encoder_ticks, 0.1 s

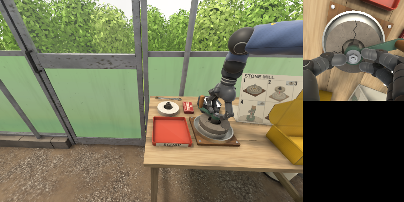R joints 127 44 -119 114 -78 23 137, 691 -272 921, -1 0 -100, 95 31 -1, 26, tips 0 -25 159, 15 24 161, -15 23 160. Torso joints 496. Base. Head 7 32. Camera 144 5 1333, 84 10 -54, 12 -99 0
3492,2551,697,3346,1156,2307,3611,26,0,-25,159,15,24,161,-15,23,160,496,0,0,2048,2126,2417

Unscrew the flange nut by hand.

3493,2551,697,3346,1156,2307,3609,16,0,-19,159,15,18,161,-15,17,160,496,0,0,2048,2126,2417
